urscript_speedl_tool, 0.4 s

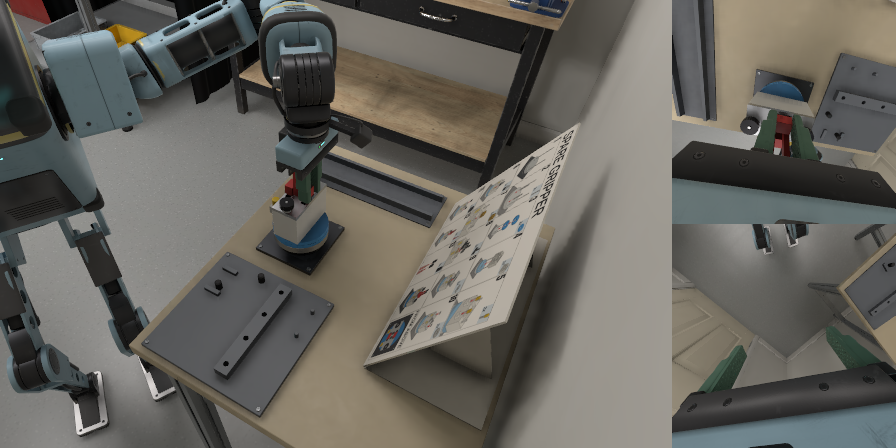R -496 368 273, 0 100 0, 88 0 47, 110. L -29 558 590, 1 100 0, -49 0 -87, 20. Base. Camera 1554, 2 74 68, 100 -3 0

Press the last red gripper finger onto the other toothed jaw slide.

speedl(in_tool([0.000, 0.000, 0.000, 0.00, 0.00, 0.00]), a=5) # right
rq_move(0) # right
speedl(in_tool([0.001, 0.000, 0.014, 0.00, 0.00, 0.00]), a=5) # left
rq_move(231) # left
set_base([0.000, 0.000, 0.000])
